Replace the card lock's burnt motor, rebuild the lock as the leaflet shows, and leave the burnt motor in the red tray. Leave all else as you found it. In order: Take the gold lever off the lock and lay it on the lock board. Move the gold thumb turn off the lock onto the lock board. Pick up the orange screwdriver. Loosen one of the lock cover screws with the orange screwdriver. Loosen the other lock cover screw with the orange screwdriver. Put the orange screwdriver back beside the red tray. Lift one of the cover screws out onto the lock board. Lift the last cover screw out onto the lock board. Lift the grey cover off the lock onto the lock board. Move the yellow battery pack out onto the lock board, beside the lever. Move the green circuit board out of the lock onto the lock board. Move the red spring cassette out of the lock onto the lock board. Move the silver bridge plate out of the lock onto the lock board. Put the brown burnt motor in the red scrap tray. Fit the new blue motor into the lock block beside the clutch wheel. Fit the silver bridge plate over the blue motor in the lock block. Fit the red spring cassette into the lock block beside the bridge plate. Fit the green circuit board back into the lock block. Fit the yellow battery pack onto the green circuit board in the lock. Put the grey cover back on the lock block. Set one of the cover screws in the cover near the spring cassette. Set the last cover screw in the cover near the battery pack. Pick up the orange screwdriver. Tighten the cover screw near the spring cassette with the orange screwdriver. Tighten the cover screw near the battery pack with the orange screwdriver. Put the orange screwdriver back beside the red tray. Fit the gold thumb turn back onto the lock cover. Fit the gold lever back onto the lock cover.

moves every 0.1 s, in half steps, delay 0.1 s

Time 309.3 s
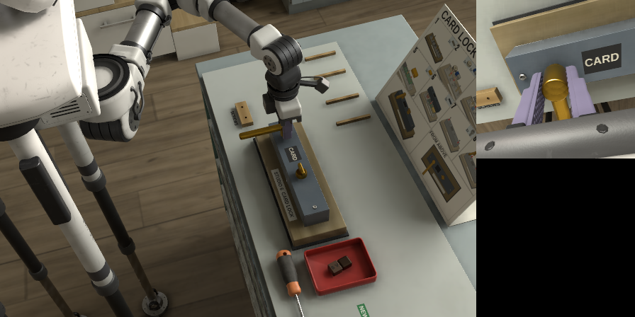C550 R505762487500600500523500403025e441700551

R498510499
R500508500
R500508500
R498510499
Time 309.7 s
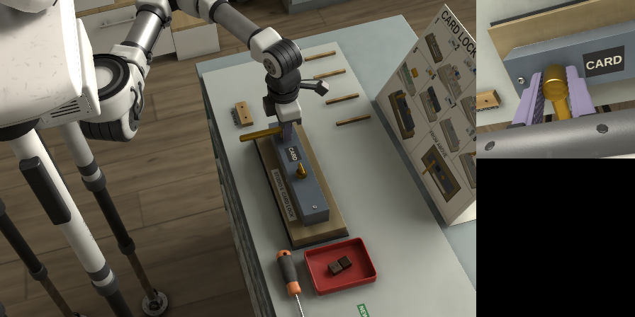C550 R505764487500600500523500403025e441701551

hold
R500500500
hold
hold
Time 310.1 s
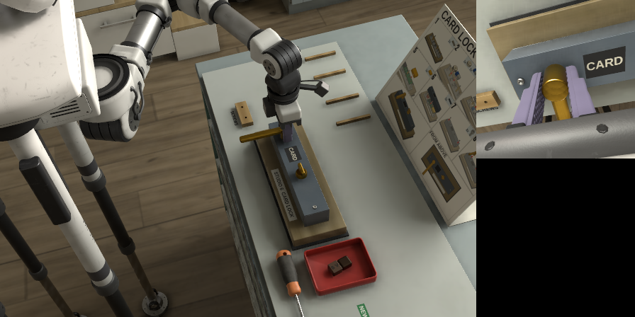C550 R505764487500600500523500403025e441701551

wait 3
R498504499
R498510499
R498514499
R498518499
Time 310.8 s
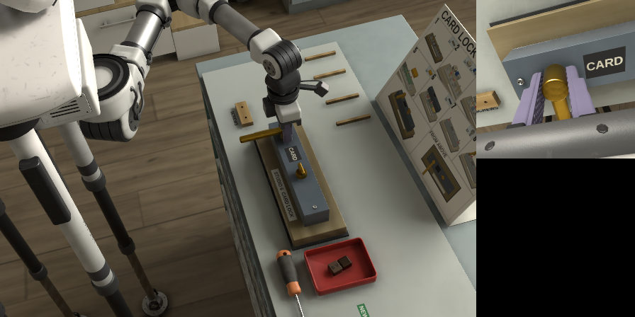C550 R505764487500600500523500403025e441701551

R498518499
R498516499
R498508499
R498498499
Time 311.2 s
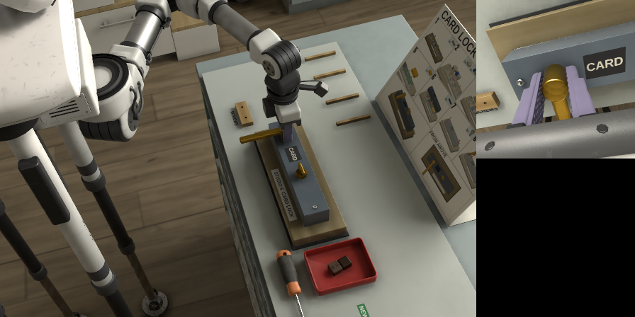C550 R505764487501600500523500403025e441702551

hold
R498496499499500502500
hold
hold
R498498499499500502519
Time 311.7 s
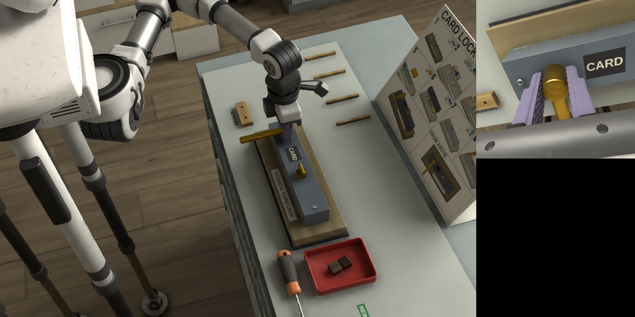C550 R505764487500600500523500403025e441702551

R498500499
hold
hold
R500500500
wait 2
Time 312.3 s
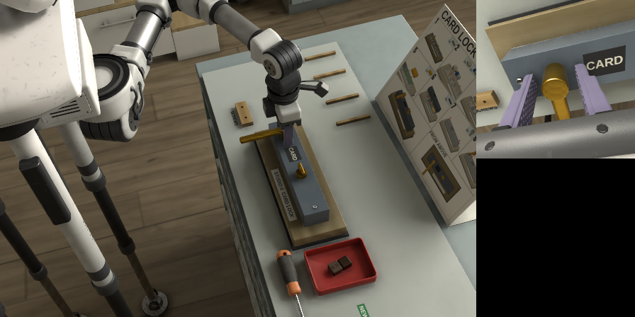C550 R504764487499600500523500403044e441702551

hold
R487470496500500500509
R469440491500500500526
R454420487
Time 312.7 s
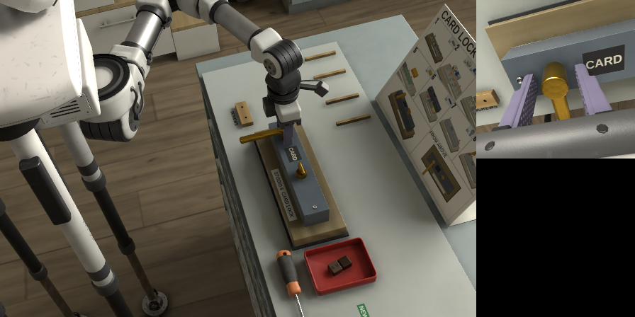C550 R503760486499600500523500403044e439698551

R444414484500500500536
R441410481
R441412481
R446422485
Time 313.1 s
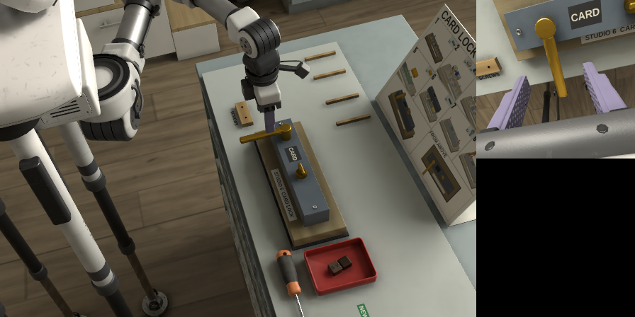C550 R491742482500600500523500403075e431690551

R458438488
R475466493
hold
hold
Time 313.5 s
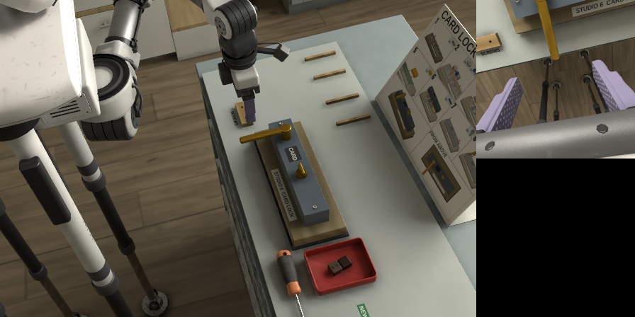C550 R483731480500600500522500403080e428686550

hold
hold
hold
hold
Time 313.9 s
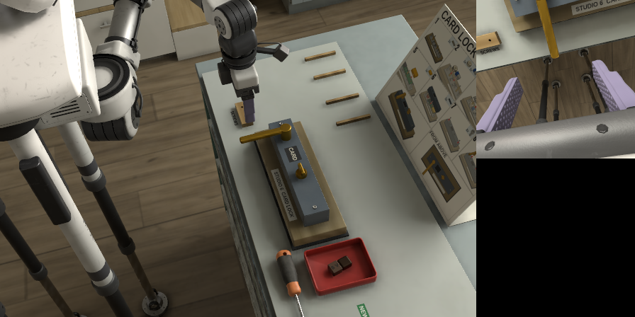C550 R483731480499600500522500403080e428686550

hold
hold
hold
hold
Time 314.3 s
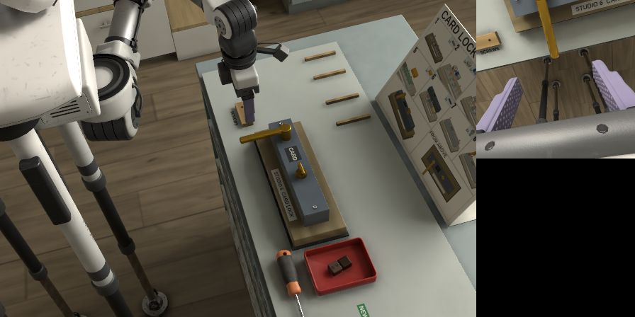C550 R483731480499600500522500403080e428686550

hold
hold
hold
hold
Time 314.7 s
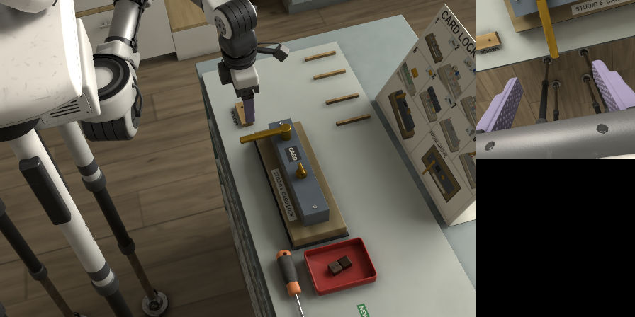C550 R483731480499600500522500403080e428686550

done
